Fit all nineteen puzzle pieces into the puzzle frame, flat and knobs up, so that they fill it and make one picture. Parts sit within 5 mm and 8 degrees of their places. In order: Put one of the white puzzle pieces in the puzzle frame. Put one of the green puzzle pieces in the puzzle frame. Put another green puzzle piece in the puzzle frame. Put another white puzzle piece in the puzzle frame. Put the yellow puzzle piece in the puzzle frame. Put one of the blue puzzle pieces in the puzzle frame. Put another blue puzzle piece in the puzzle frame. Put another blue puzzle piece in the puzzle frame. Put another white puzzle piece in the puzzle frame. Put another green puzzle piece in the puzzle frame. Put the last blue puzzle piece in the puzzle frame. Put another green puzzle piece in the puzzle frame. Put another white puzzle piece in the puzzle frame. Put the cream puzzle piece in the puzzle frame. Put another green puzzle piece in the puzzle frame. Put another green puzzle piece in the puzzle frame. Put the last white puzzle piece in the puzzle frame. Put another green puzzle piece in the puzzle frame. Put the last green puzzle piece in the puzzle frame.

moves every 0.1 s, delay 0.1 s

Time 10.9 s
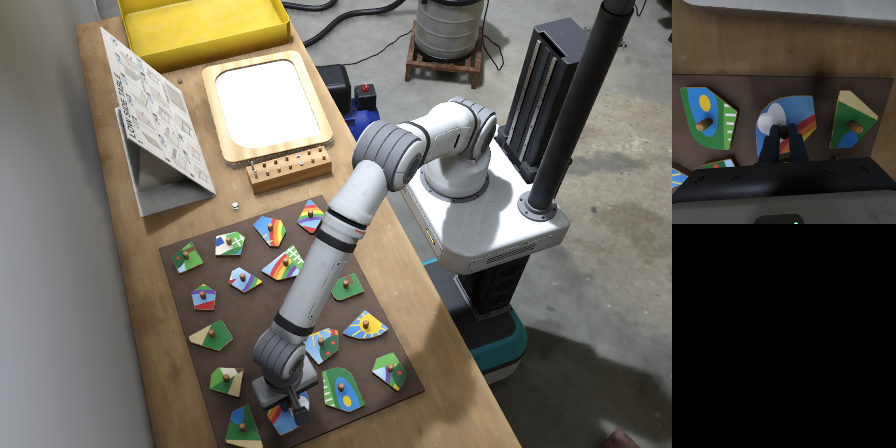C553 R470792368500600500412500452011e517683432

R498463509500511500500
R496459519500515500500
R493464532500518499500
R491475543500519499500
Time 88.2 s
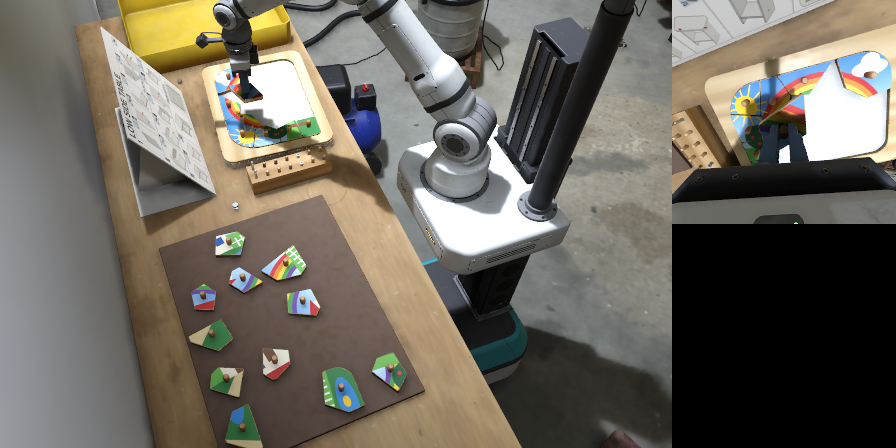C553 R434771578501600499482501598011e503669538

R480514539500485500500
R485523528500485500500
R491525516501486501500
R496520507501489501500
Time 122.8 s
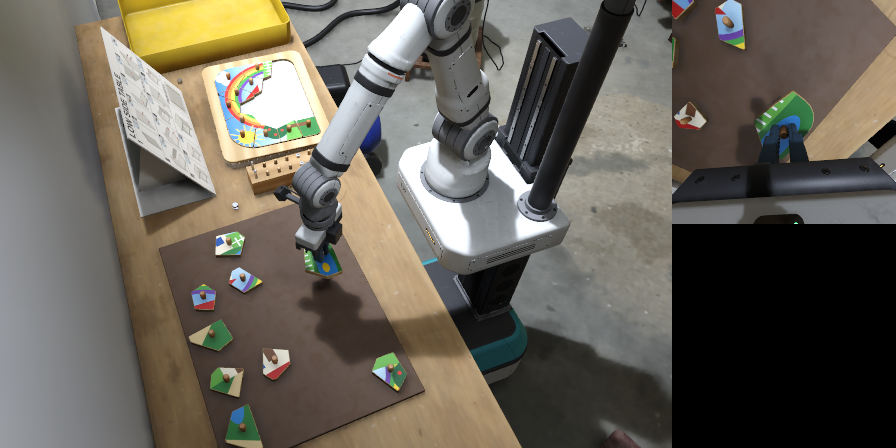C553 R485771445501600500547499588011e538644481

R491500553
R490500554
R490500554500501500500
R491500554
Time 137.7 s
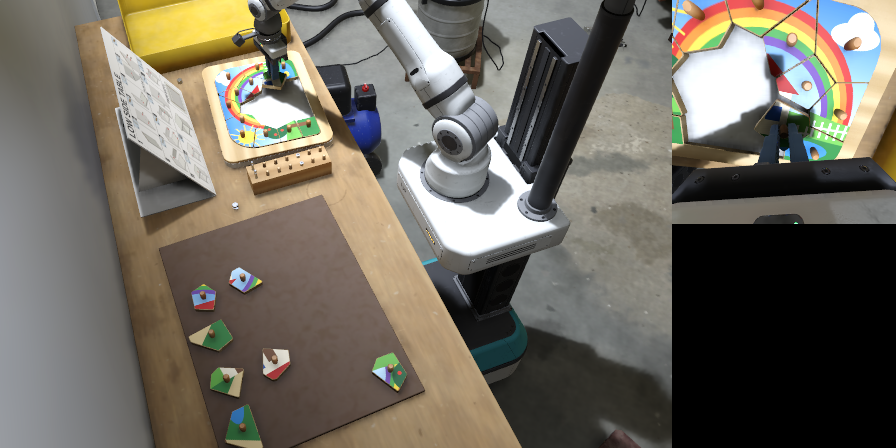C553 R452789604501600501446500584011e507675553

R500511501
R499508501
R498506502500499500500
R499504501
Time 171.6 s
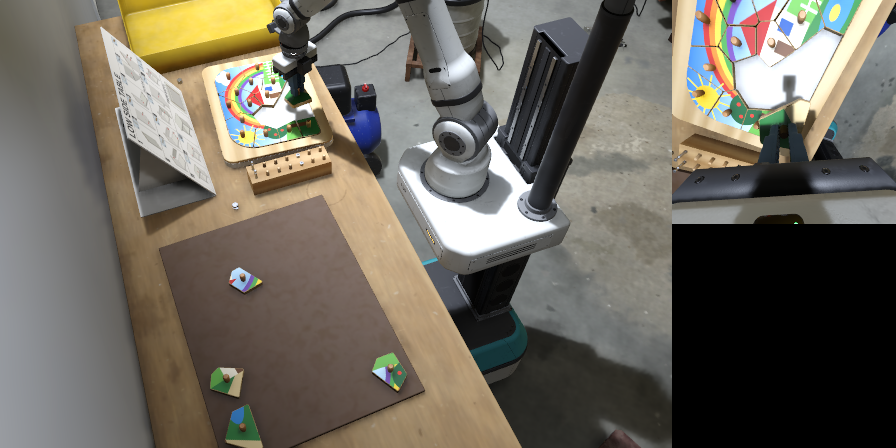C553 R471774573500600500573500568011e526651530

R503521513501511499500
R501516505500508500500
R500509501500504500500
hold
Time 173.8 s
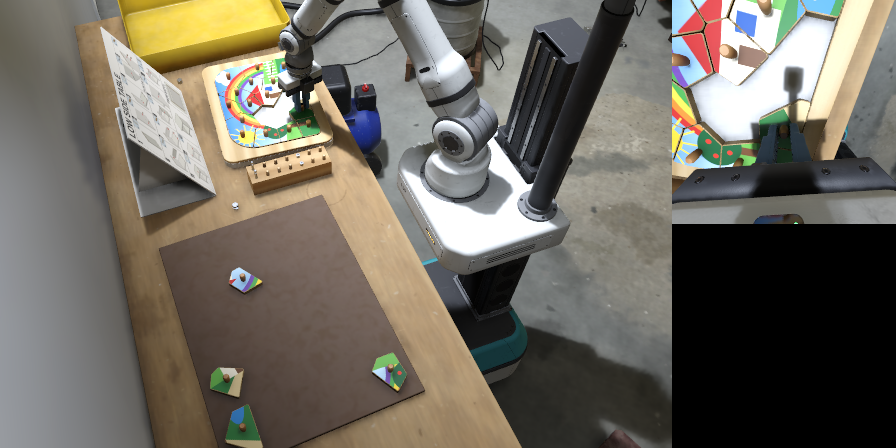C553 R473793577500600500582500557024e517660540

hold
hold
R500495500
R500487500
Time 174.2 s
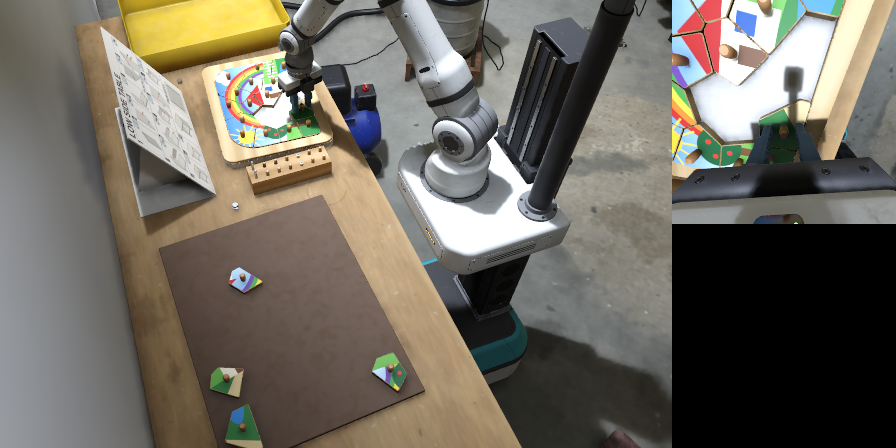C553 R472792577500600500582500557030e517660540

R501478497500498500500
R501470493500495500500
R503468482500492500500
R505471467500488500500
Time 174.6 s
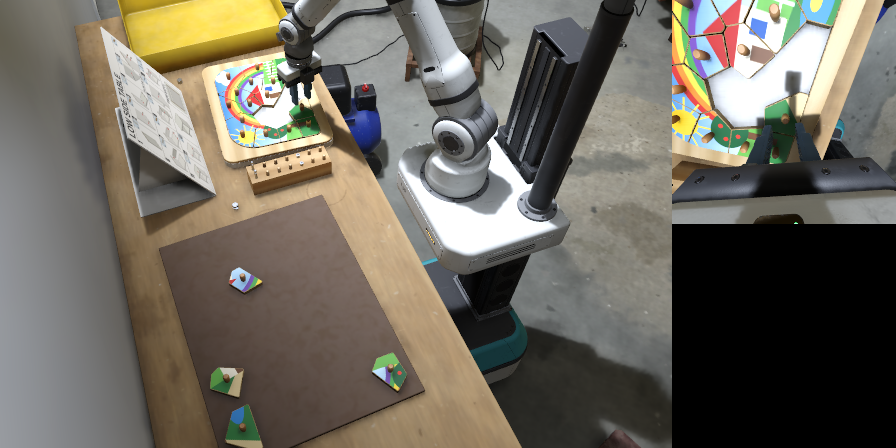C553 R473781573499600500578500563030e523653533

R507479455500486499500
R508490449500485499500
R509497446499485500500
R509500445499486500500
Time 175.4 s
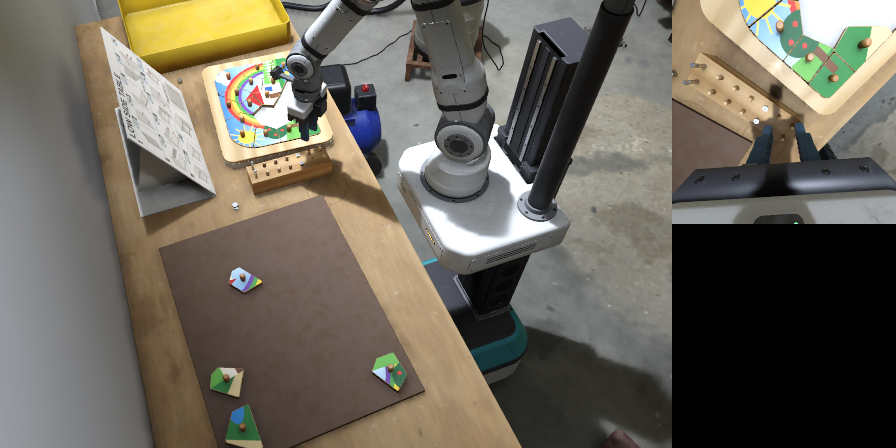C553 R480775528500600501543499590030e535643510

R509501445499485499500
R509501445499486499500
R510500445499486500500
R511500445499485500500
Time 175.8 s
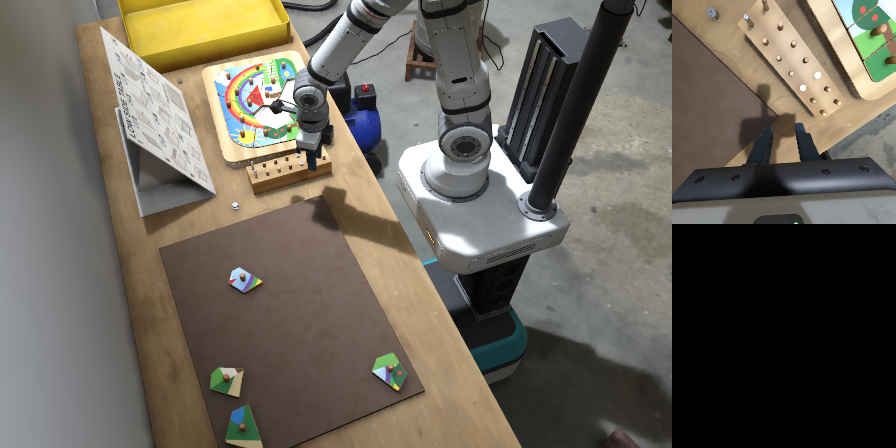C553 R484775504500600501522499597030e539641501

R512500445499485500500
R512500445499485500500
R513500446499485500500
R514500446499485500500
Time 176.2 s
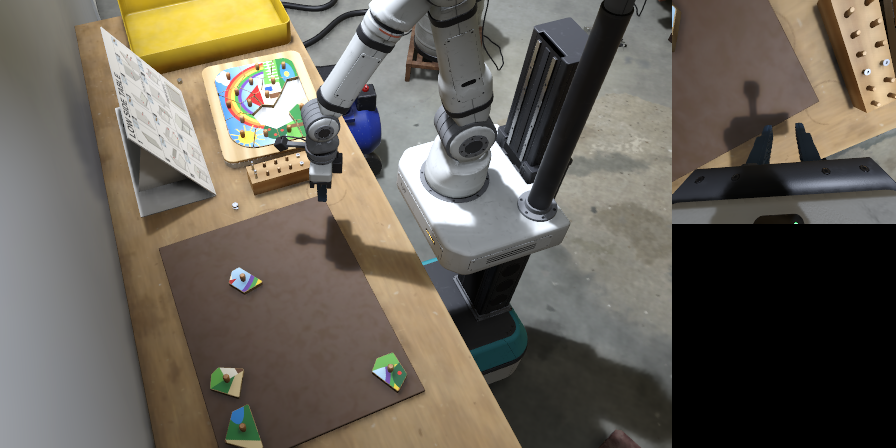C553 R489775480500600501500499600030e542641494

R515500446499485499500
R516500446499486499500
R516500446499486500500
R517500446499485500500
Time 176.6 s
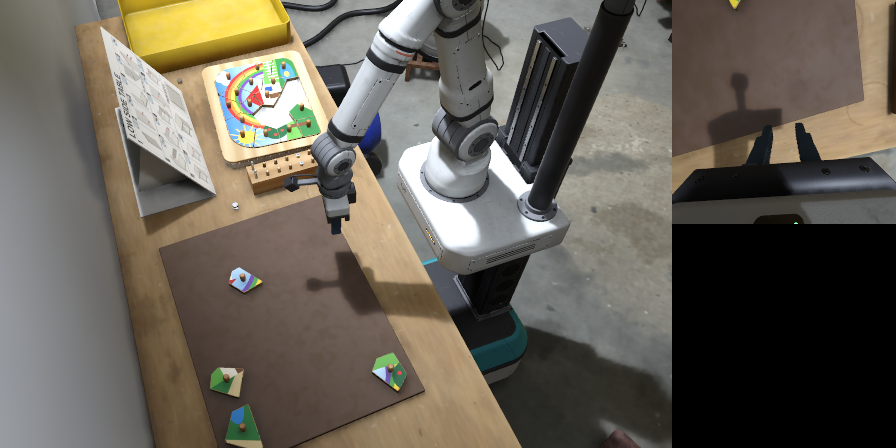C553 R495775460500600501480499598030e543641488

R519501446499485499500
R519500447499485499500
R519500447499485500500
R519500447499486500500
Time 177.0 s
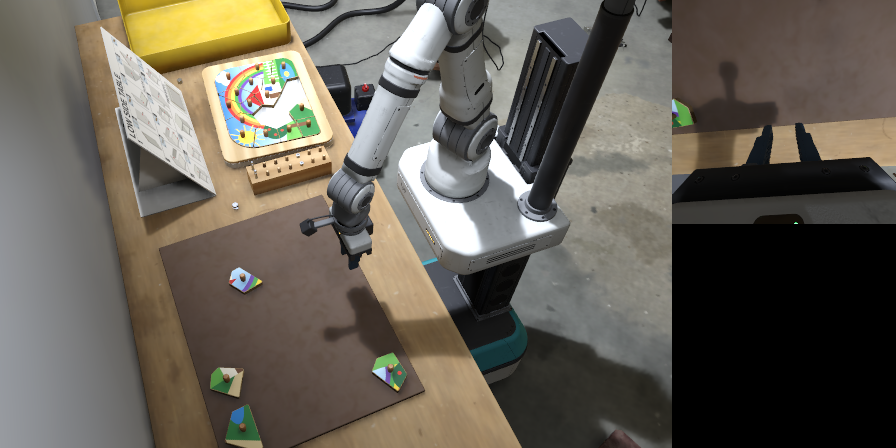C553 R502775437500600501459499591030e543643479

R520501447499486499500
R520500447499485499500
R519500446499485500500
R519500447499485500500
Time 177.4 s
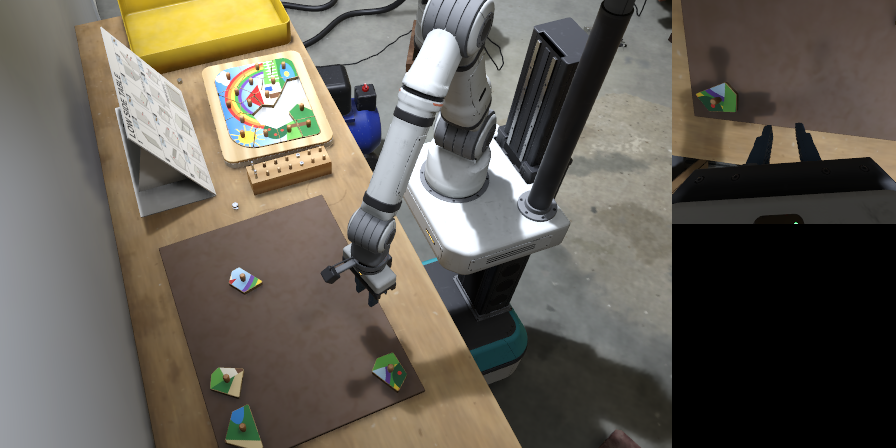C553 R511775414500600501440499580030e544646467

R519504448500485499500
R518510450500486499500
R515518458499486500500
R510525471499485500500
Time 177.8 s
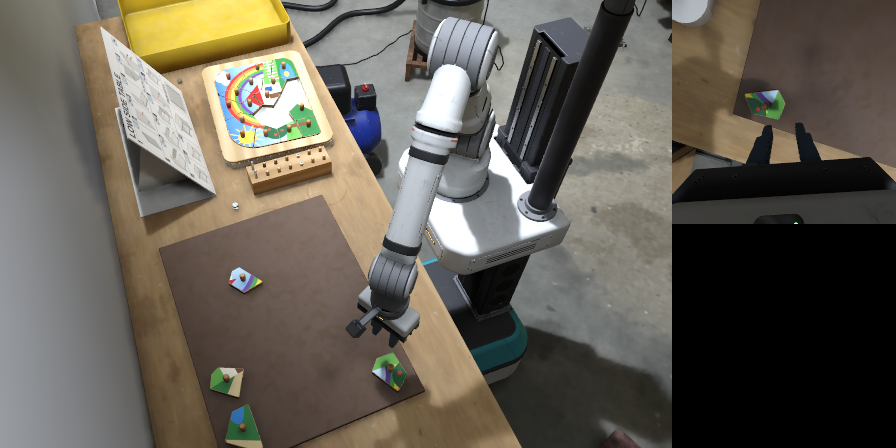C553 R519778392500600501424499565030e545652454

R505526484499487500500
R502522492499490500500
R501514497500494500500
R500506499500497500500
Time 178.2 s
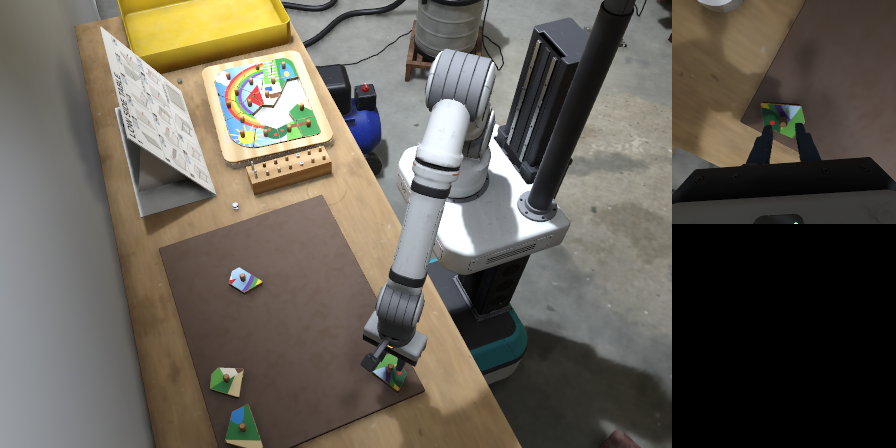C553 R521788386499600501413499549030e544659443

hold
hold
R500507501
R500514502500500499500
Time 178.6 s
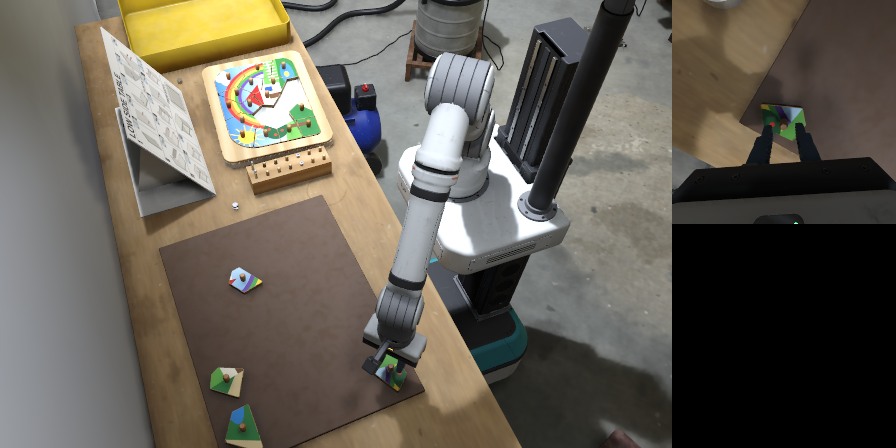C553 R521790386499600501413499549030e544660442

R500516501
R500512500
R501507500
hold
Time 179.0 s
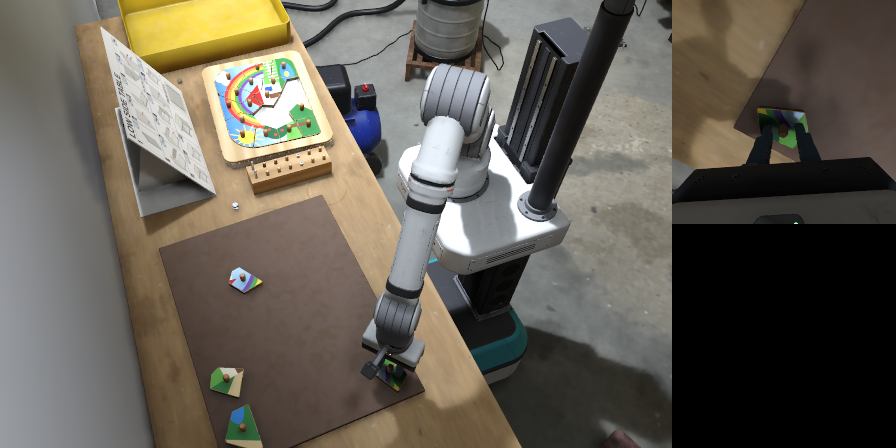C553 R521795386500600501413500548030e542662439

hold
hold
R500499500499500500470
hold
hold
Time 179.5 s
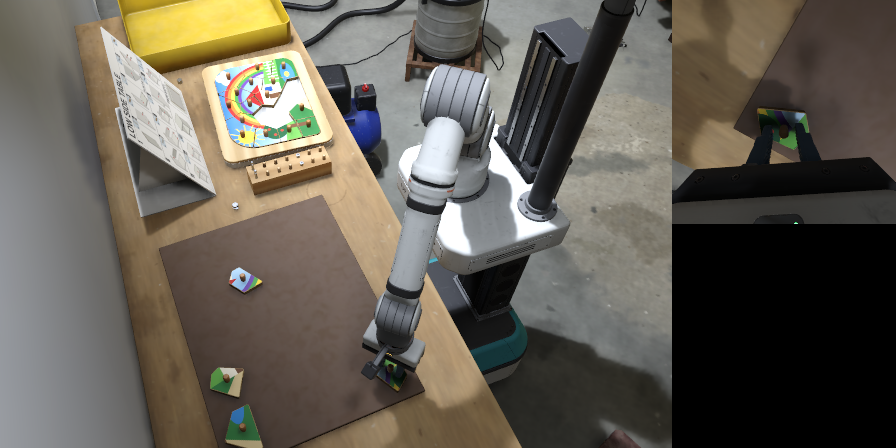C553 R521795386500600500413500548029e542662439

hold
hold
hold
R500496500
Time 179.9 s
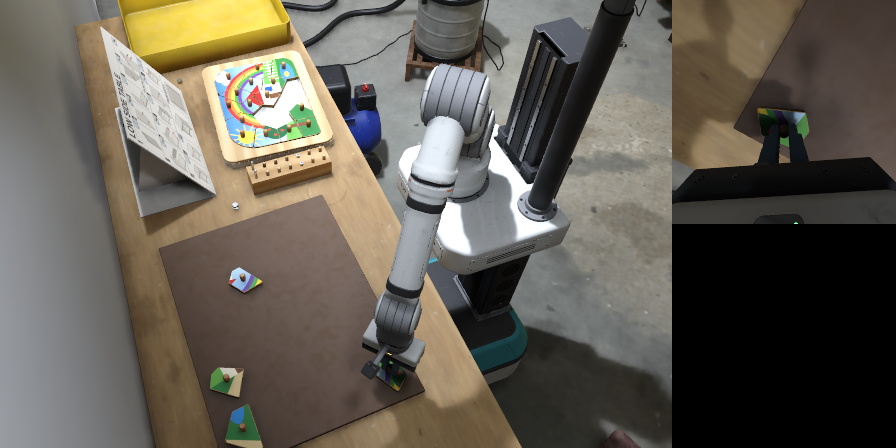C553 R521795386500600500413500548011e542662439

R500488500
R500478502500502500500
R499469504500504500500
R496463510501506500500
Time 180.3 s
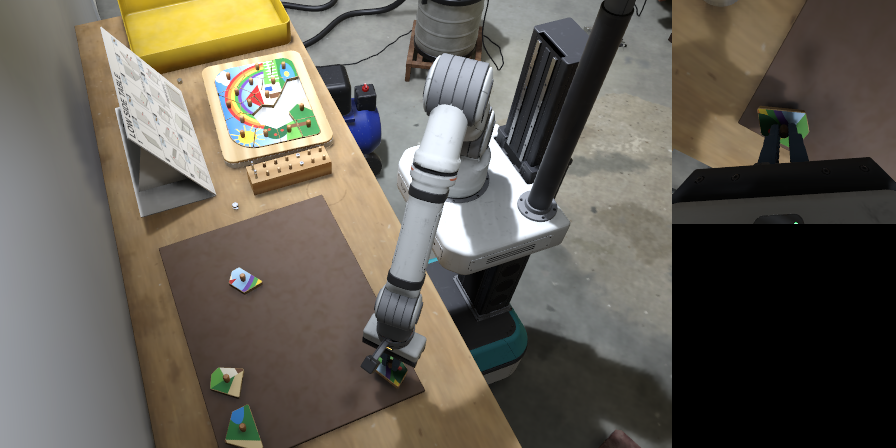C553 R521786387500600500414500551011e544658445

R493459520501508500500
R489464532500510500500
R485476543500511500500
R482488548501511500500
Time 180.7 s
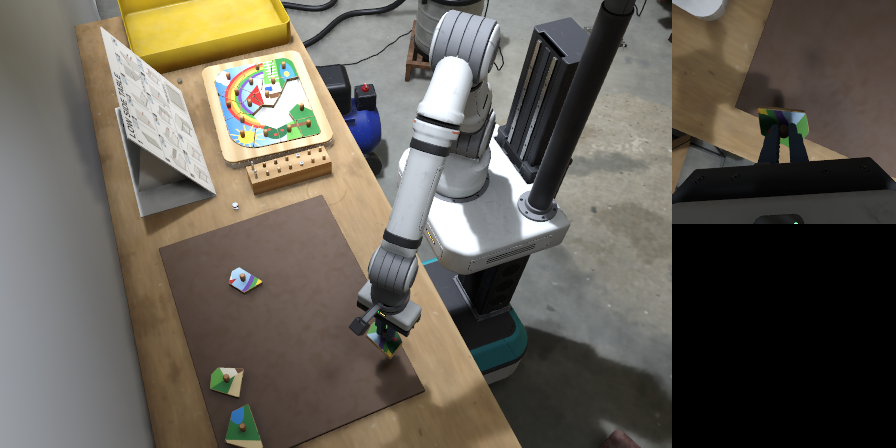C553 R516772400500600499422501563011e546648460

R481496551501510500500
R481500552501510500500
R481501553500511500500
R481501552500511500500
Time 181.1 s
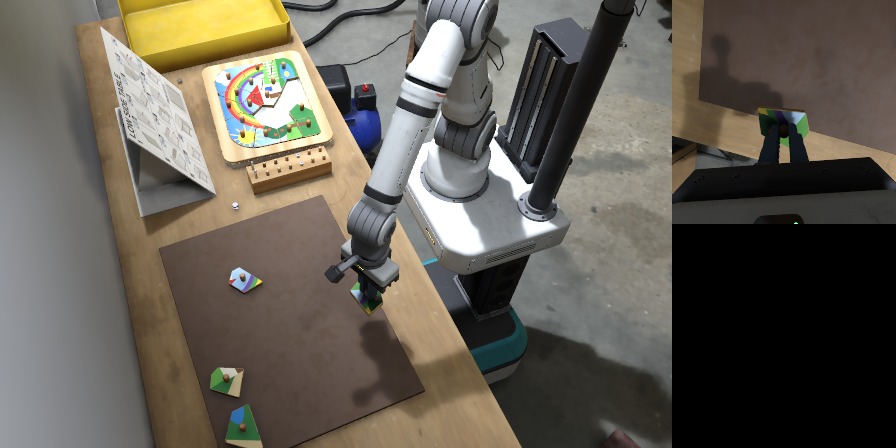C553 R508771422501600499433501574011e546643474

R481500552501510500500
R481500552501510500500
R481501552501511501500
R481500553501511501500
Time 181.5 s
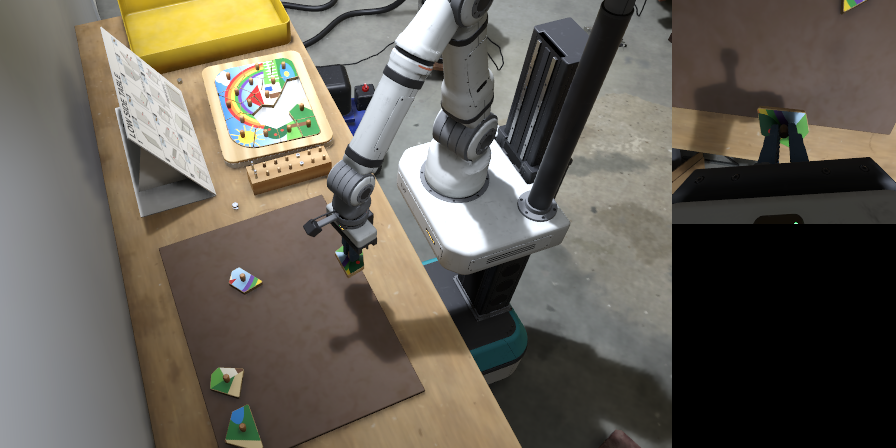C553 R500771445501600499446501584011e547641484

R481500553501510500500
R480500552501510500500
R480501552501511500500
R481501552501511500500
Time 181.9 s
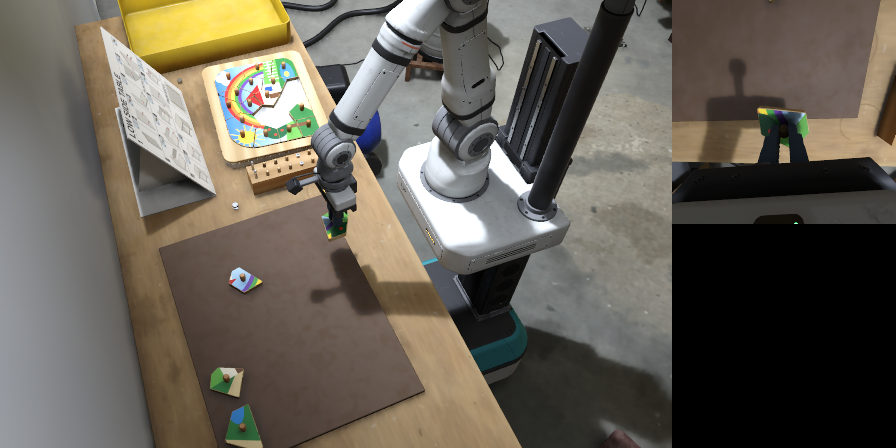C553 R492771468501600499460501592011e546640492

R481500553501510501500
R480500553501510501500
R480500553501511500500
R480500553501511500500
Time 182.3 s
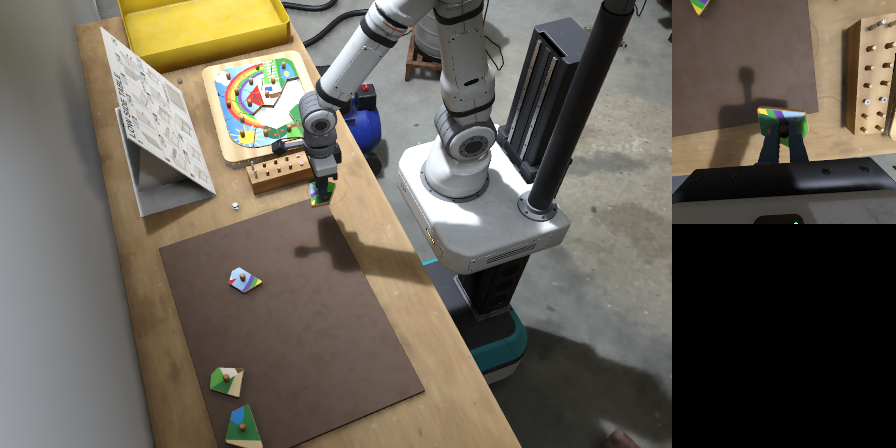C553 R486771488501600499473501596011e545640497

R480500552502510500500
R480500552502510500500
R480500553501511500500
R480501554501511500500
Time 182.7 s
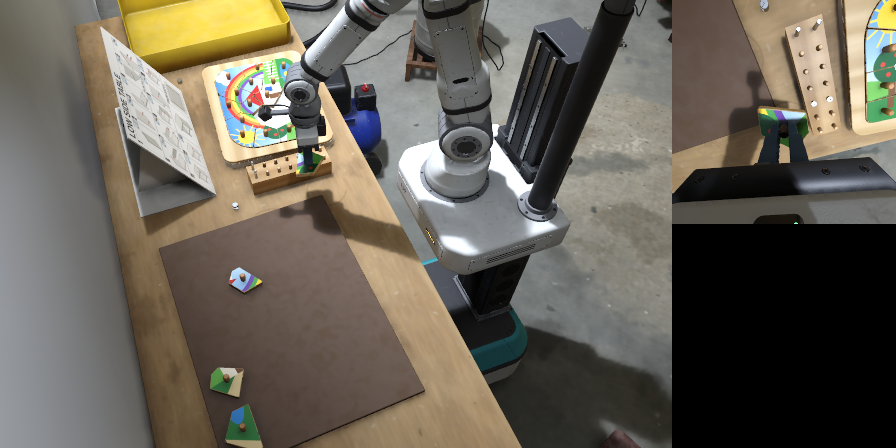C553 R477771514501600499491501600011e537642505

R480501553501510500500
R480500553501510500500
R480500553501511500500
R480500553501511501500
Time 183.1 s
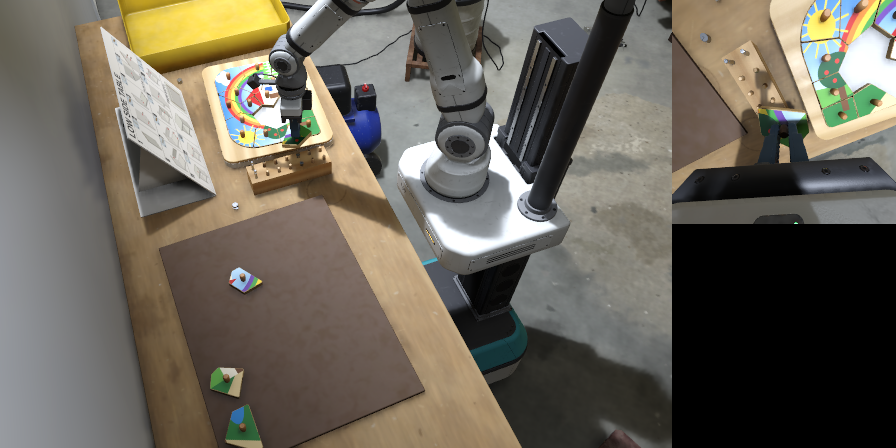C553 R470771534501600499505501600011e531644511

R480501553501510500500
R480503552500510500500
R481508550500510500500
R484515542501511500500
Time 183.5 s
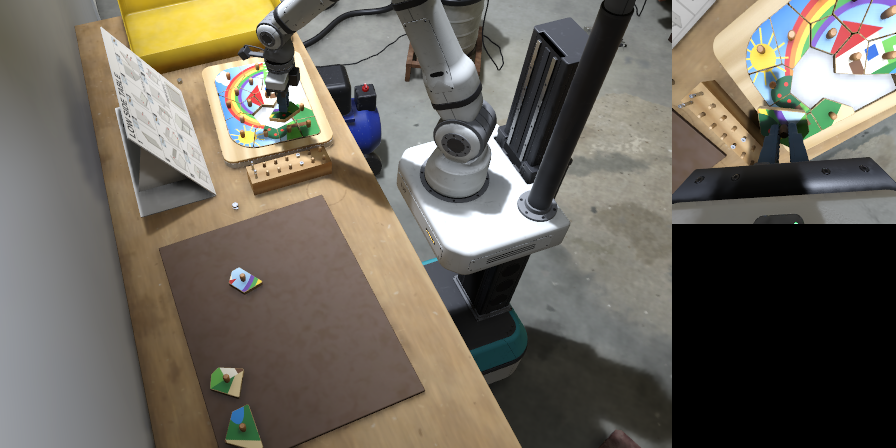C553 R462771557501600499521501598011e524650522

R488522531501511500500
R493524519501509501500
R496521509501507501500
R499513502500504500500
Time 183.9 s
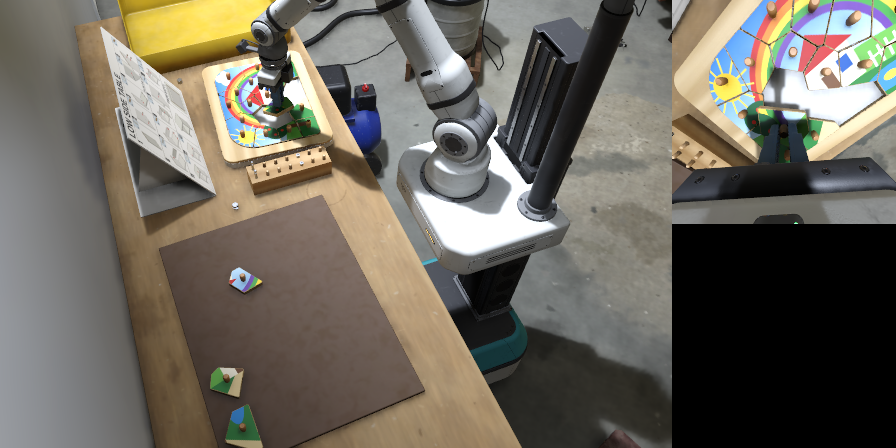C553 R458782569501600500536500593011e514658533

R500506500500502500500
hold
hold
hold
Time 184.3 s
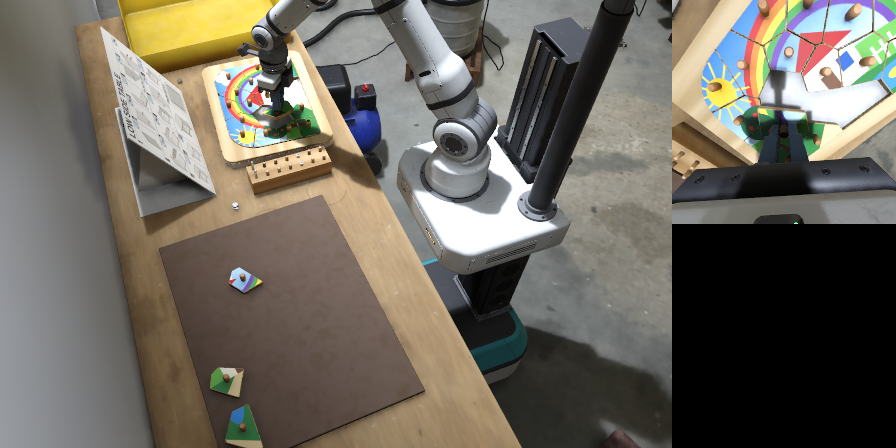C553 R458783569501600500538500593011e513659533

R498506500
R496511500500501500500
R496515500
R499515500
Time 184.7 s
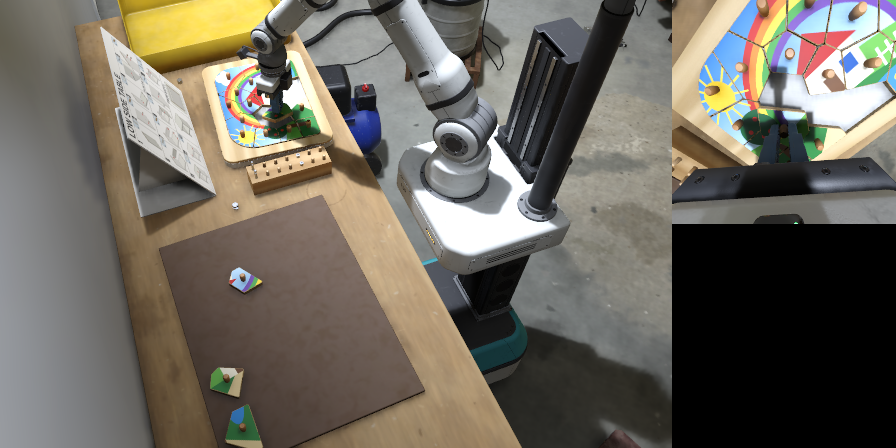C553 R456786569501600500539500592011e512660534

R500513500
R501510499
R502508498
R502506498
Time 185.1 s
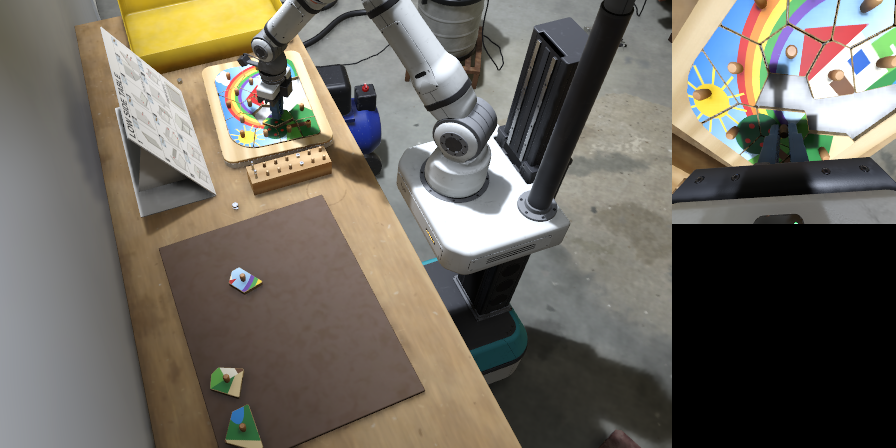C553 R457792568501600500539500592011e509663536

R501504499500499500500
R501502499
hold
hold
R501502499500500500519
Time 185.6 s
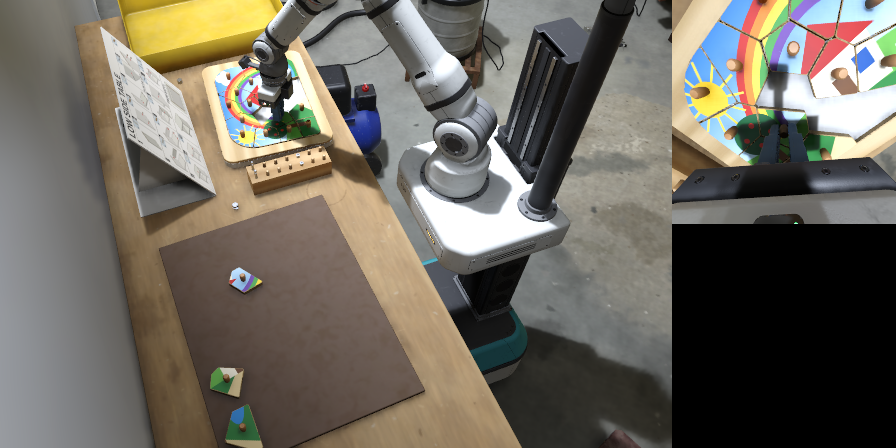C553 R457793568501600500538500592011e508664536

hold
hold
hold
hold
hold
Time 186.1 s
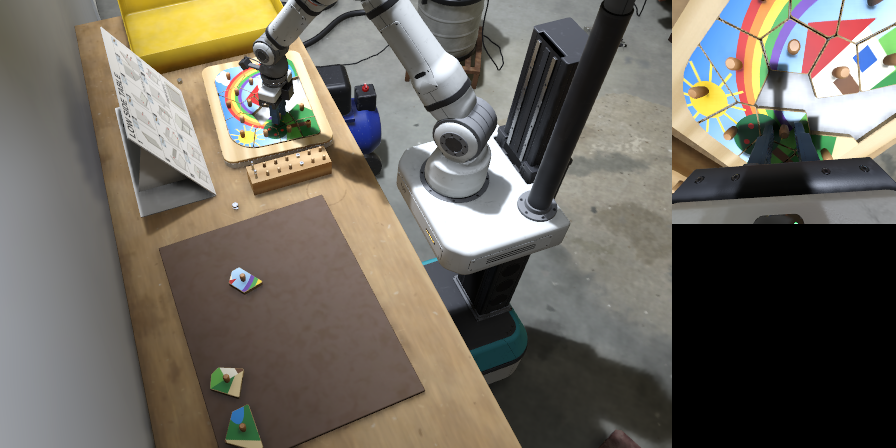C553 R457793568501600500538500592030e508664536

R500496500
R500488500
R495483496500499500500
R485482488500497500500
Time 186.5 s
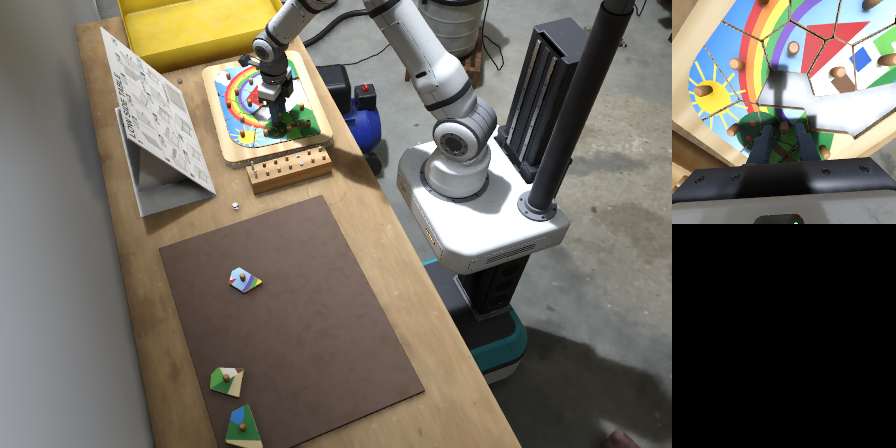C553 R457790568501600500538500593030e509663535

R473487480500493500500
R465492473500490500500
R460497469500489500500
R458499467500489500500
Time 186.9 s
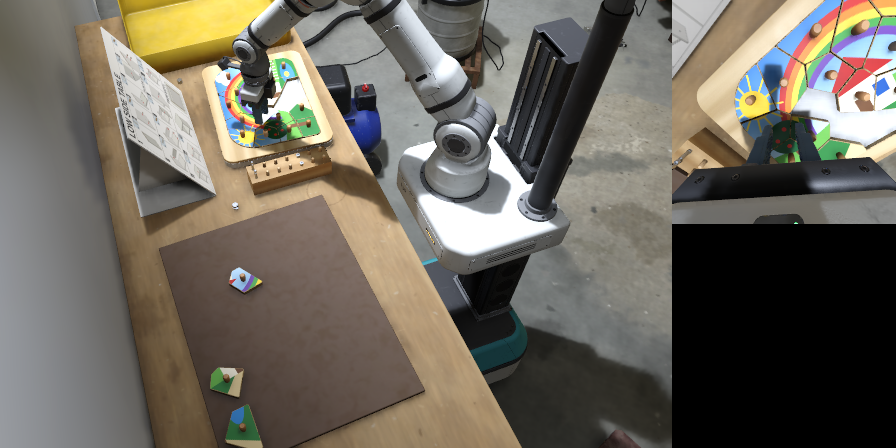C553 R442785557501600500525500597030e504664528

R459500465499489500500
R463500462499489500500
R469500458500489501500
R476499453500489501500
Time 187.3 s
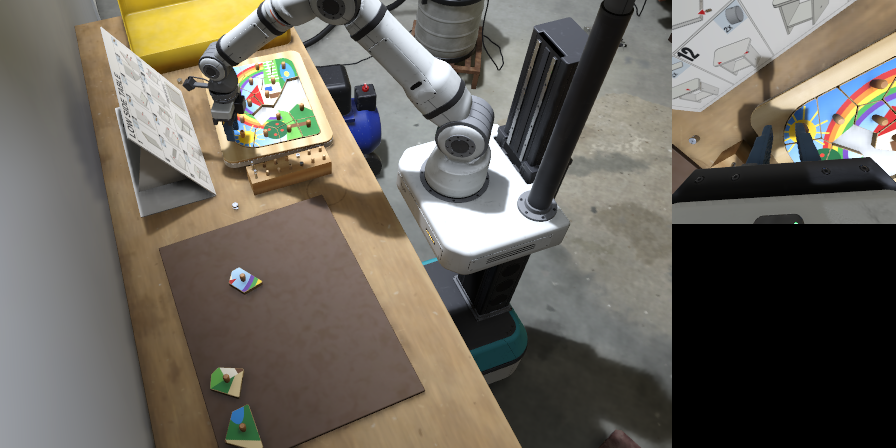C553 R427785543501600500511500599030e497668522

R484499450500489500500
R491499448500489500500
R498500447499488501500
R504500446499488501500
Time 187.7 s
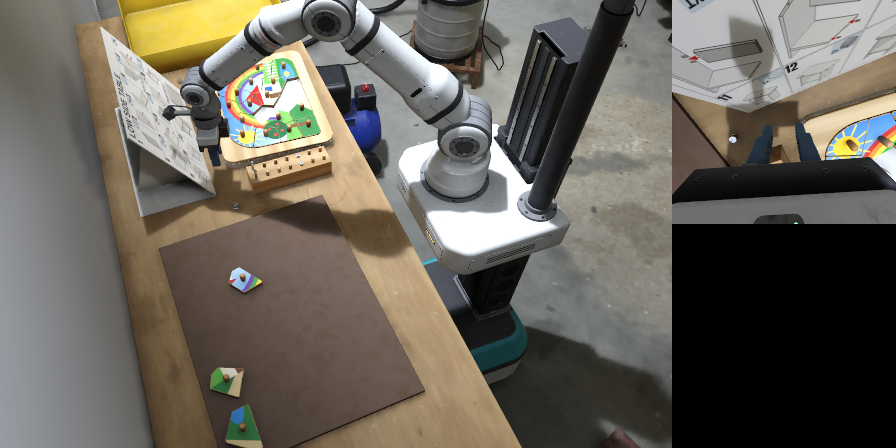C553 R421785521501600500493500600030e493670511

R509499447500489500500
R513499448500489500500
R516500449499489500500
R517500449499489500500
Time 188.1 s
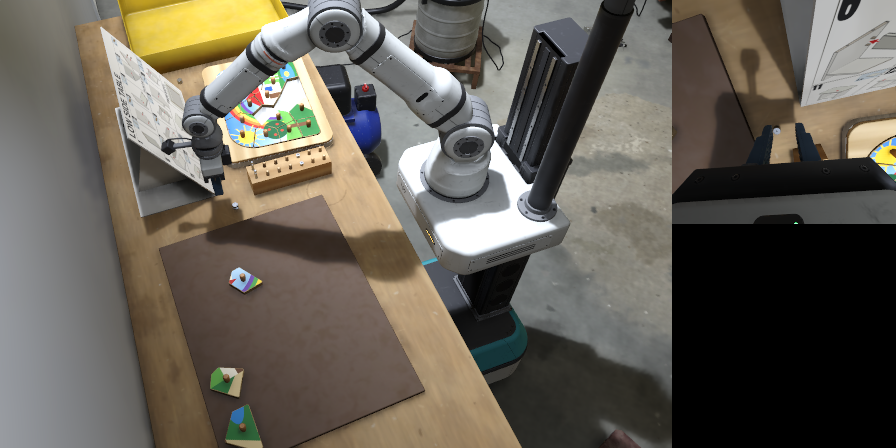C553 R425785494500600500474500597030e496666497

R517500449500489500500
R516499449500489500500
R517499449499489500500
R517500449499489500500
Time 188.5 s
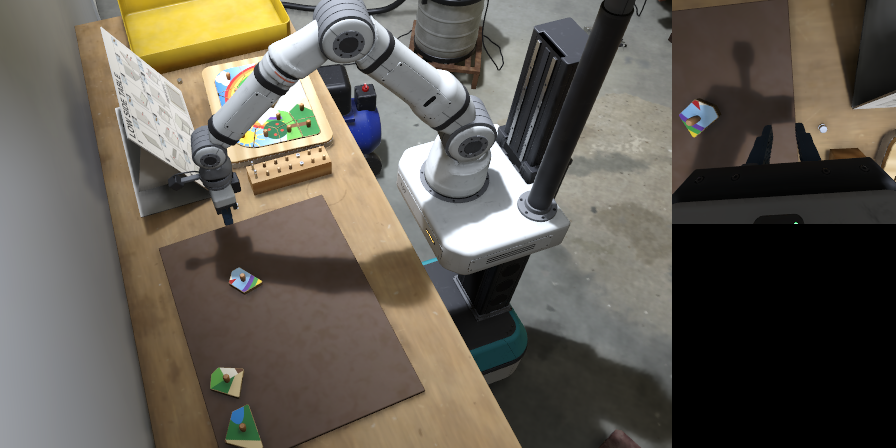C553 R432785472500600500458500591030e500663486

R517500449500488500500
R516500451500488500500
R515502456500489500500
R512504463499489499500
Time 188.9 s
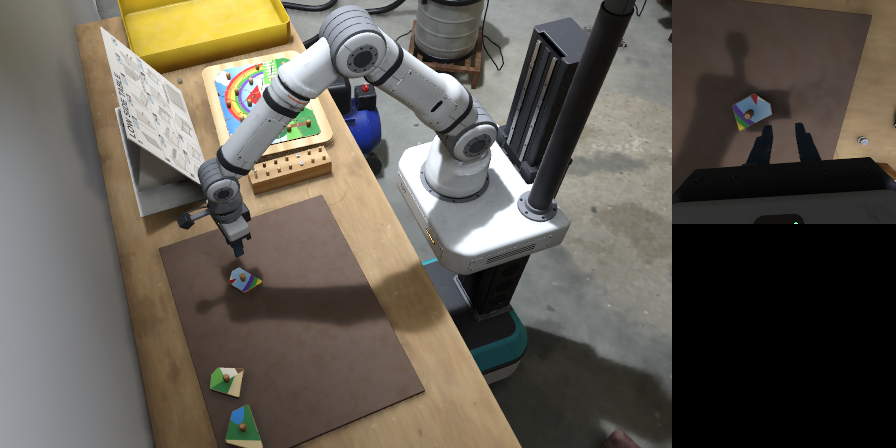C553 R439785451500600501443499582030e504664475

R509506472499490499500
R506508482500493500500
R503507490500495500500
hold
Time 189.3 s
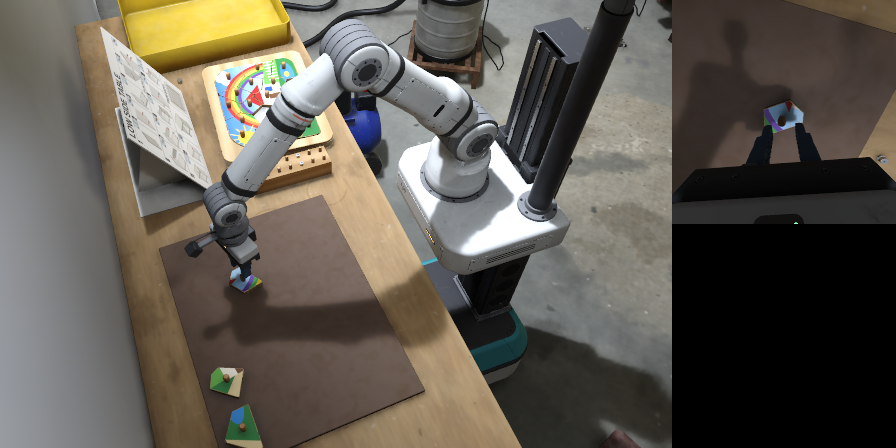C553 R442788442500600501434500575030e504665471

hold
hold
hold
R500508500
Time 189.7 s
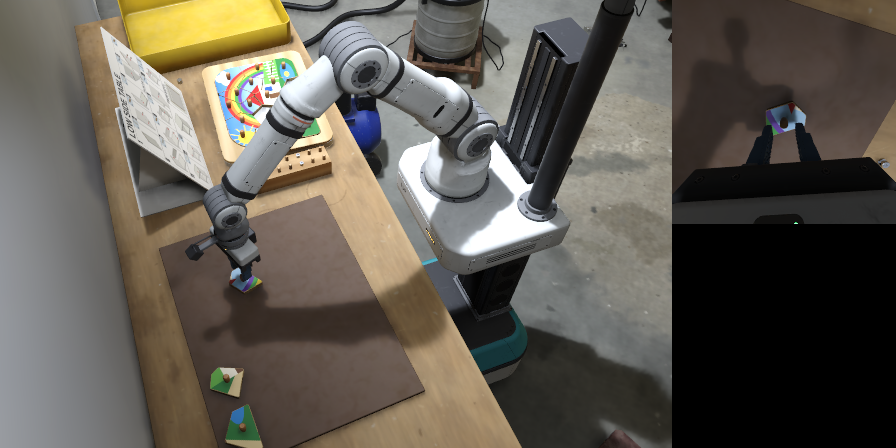C553 R442788442501600501433500574030e503666470

R500515500499500501500
R500516500
R500511500
R501506500
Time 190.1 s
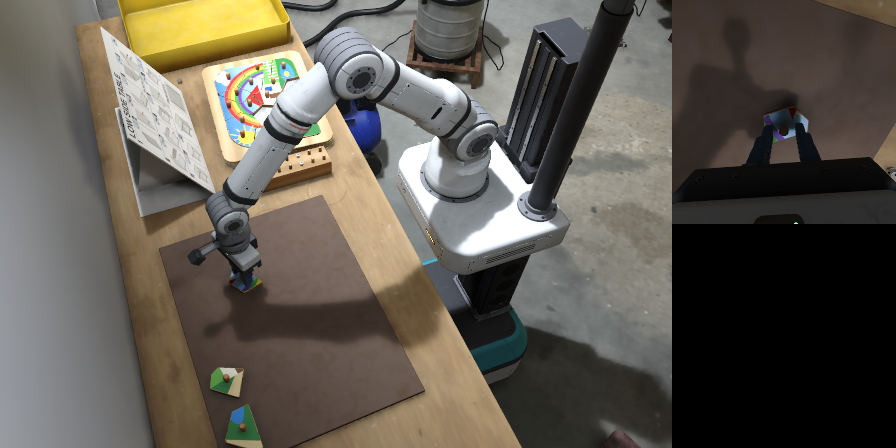C553 R442794442500600500433500574030e501669469

R500502500
hold
hold
R500500500500500500470
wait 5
